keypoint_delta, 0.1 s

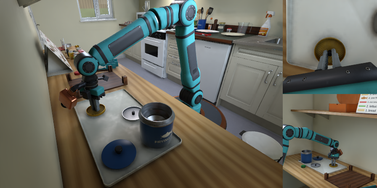R -233 415 577, 0 100 0, 90 0 -44, 13. Camera 440, -1 51 86, 100 2 0

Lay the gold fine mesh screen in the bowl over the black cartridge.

R512462493510499494487499505
